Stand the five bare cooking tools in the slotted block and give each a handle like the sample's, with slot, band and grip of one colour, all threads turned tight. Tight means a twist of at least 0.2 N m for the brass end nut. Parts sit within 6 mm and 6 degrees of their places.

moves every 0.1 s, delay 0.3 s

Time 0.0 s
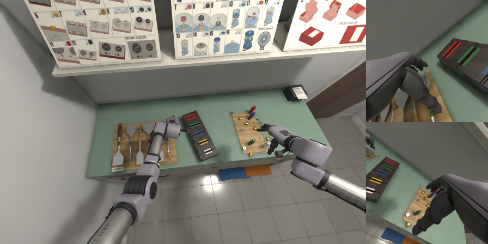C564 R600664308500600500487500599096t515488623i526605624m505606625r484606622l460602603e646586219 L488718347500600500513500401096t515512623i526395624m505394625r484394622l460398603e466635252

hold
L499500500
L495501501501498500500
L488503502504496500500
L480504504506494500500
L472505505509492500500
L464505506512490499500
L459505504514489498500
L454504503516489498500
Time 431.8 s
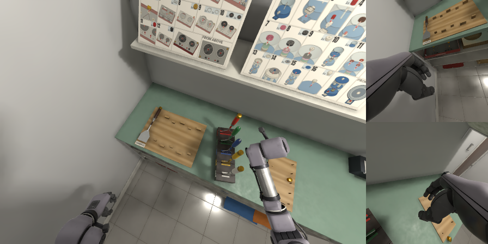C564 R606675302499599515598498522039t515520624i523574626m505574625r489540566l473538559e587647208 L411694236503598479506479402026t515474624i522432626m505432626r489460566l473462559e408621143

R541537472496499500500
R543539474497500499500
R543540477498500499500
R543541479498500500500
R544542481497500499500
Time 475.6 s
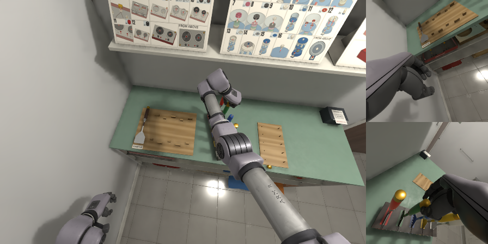C565 R565669358500600500599500490016t515531624i522564625m505562625r488542556l472539551e543616278 L417697230503598479508479403026t515474624i522432626m505432626r489460566l473462559e416624137

hold
R500501500
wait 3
R500501499t501507498i500496499m500497499r500501500
R500501499500499500500t500499500i500499500m500499500r500500499
Ri500501500m500501500r500499500
R499501499500498500500r500499500
R500500500500487500500t500500499i500502500m500502500
R500500501500474500500t500499500m500502500
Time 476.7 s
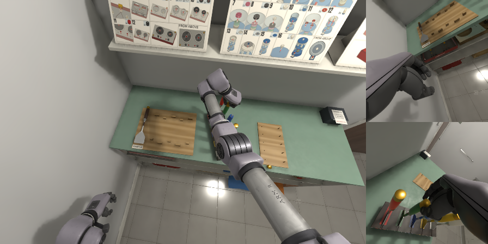C565 R565669358500600500600500491018t515530624i522564625m505562625r488542556l472539551e543616278 L417697230503598479508479403026t515474624i522432626m505432626r489460566l473462559e416624137

R500501500500459500500t500496500i500505500m500505500
R500500500500448500500t500495500i500504500
R500500499500444500500t500496500r500500502l500499502
R500500499501443500500m500502500r500499505l500499504
R500500499501442500500r500500507l500499505
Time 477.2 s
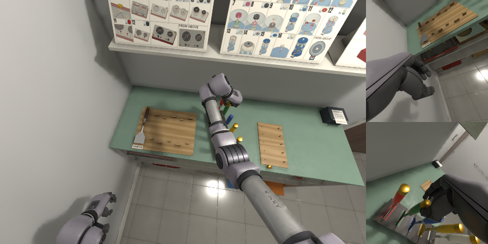C565 R565669358499600499596501527023t515528624i522567625m505566625r488541556l472539551e544627270 L417696230503598479508479403026t515474624i522432626m505432626r489460566l473462559e416624137

R501500499501442500500r500500507l500499505
R500499501501442501500r500500505l500499504
R500499500500442501500r500499503l500499503
R500499500500443501500r500499502l500500502
R500499500500441501500
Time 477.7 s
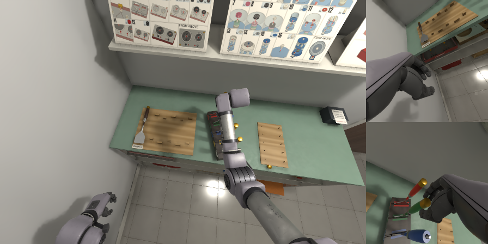C565 R565670357501600499526501596030t515524624i523570625m505569625r489541562l473538556e555641256 L417696230503598479508479403026t515474624i522432626m505432626r489460566l473462559e416624137

R501499500499441502500
R501498501499444502500i500498500m500499501
R501498501500452502500t500504501i500495500m500496501
R500498500500465502500t500507500
R500499499499480501500i500495500m500494500
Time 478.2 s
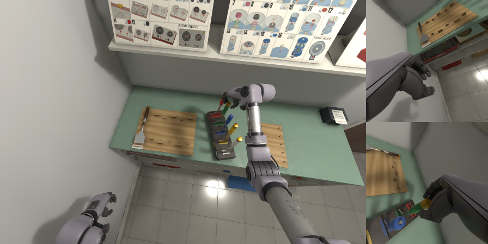C565 R565670357502600500429501571030t515524624i523570625m505570625r489540566l473538559e574634263 L417697230503598479508479403026t515474624i522432626m505432626r489460566l473462559e416624137

R500499500t500505500i500495500m500494500
Rt500499500i500499500m500499499
R500500500500502500500t501506498i500498499m500497498r500500499l500500499
R500500500500513500500t501512496i500496498m500496497r500500497l500500497
R500501500500526500500t502516495i500494498m500493497
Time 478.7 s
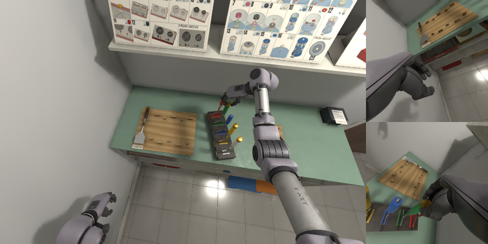C565 R565669357500600501403500524020t515529624i522564626m505564626r489540566l473538559e575621276 L417697230503598479508479403026t515474624i522432626m505432626r489460566l473462559e416624137

R500501500500541500500t502514496r500500497
R499500500500552500500t502512497r500500497l500500498
R499500500500558500500t502513496i499493498l500500498
R499500500500559500500r500500497l500500498
R499500501501558500500r500501497l500500498
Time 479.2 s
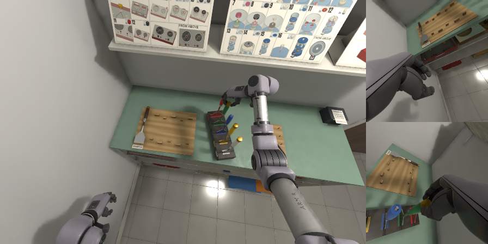C565 R565669357501600500417500556017t514531623i522563625m505564625r489540563l473538557e576630267 L417696230503598479508479403026t515474624i522432626m505432626r489460566l473462559e416624137

R499500501501558500500l500501498
R499501501500558499500
R499501501500559499500r500501498l500501498
R499500501500558499500
R500500500499558499500
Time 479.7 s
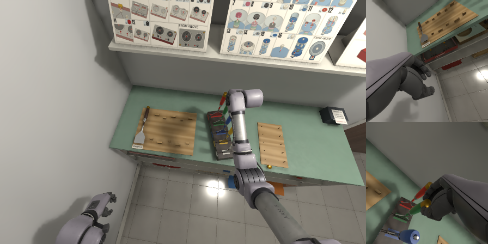C565 R565669357499600500507500600017t514531624i522563625m505564625r488541558l473538554e560642255 L417697230503598479508479403026t515474624i522432626m505432626r489460566l473462559e416624137

R500501501499558499500m500493498r500501499l500501499
R500500501499557498500
R500500500499548498500
R500500499499536499500
R500500499499520500500
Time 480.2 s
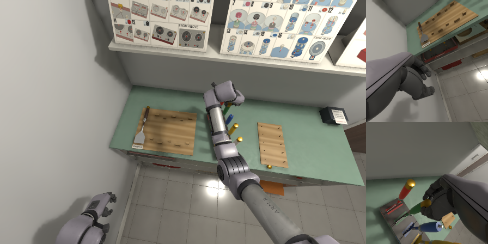C565 R565669358498600501590501543017t514531623i522562625m505564625r488542556l473539552e545632265 L417697230503598479508479403026t515474624i522432626m505432626r489460566l473462559e416624137

R500499499499508500500
Rt502508498i500498499m500495498l500501500
R500500500
Rr500501500
Ri500498500
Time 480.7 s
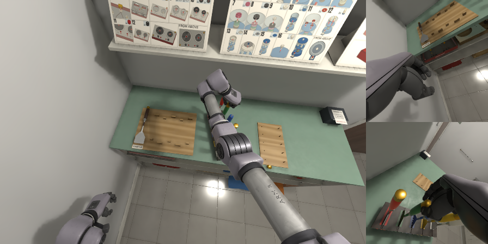C565 R565669358500600500599500490016t514532623i522561624m505564625r488542556l472540551e543616278 L417697230503598479508479403026t515474624i522432626m505432626r489460566l473462559e416624137

Rt501506499m500496499
R500500501500499500500t500502500i500499500m500499500r500499500
Rt500499500i500500499m500501500r500499500
Ri500501500
R500500500500497500500t500499500i500501500m500501500
R500500500500486500500i500502500m500501500
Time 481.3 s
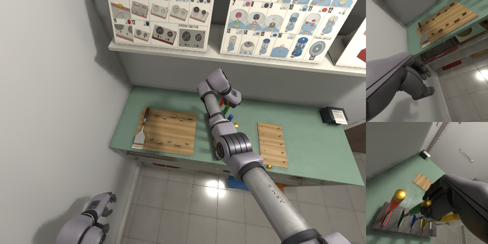C565 R565669358500600500600500490017t515531624i522562625m505564625r488543556l472541551e543615279 L417697230503598479508479403026t515474624i522432626m505432626r489460566l473462559e416624137

R499500499500473500500t500497500i500503500m500503500
R499501498500458500500t500496500m500504500
R500501499500446500500i500502500m500503500
R501501498500440500500i500502500r500499504l500498503
R501499499501440500500t500498500i500503500r500499505l501498505
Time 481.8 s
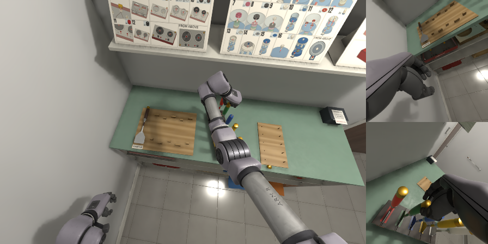C565 R565669358500600500599500511021t515529624i522564624m505567625r488542556l472541551e543623273 L417697230503598479508479403026t515474624i522432626m505432626r489460566l473462559e416624137

R500499500501441500500i500503501r500499505l501498506
R500500500500439500500r500499505l500499505
R500500500500438501500r500499505
R500499500500439502500l500499502
R500499500500439502500
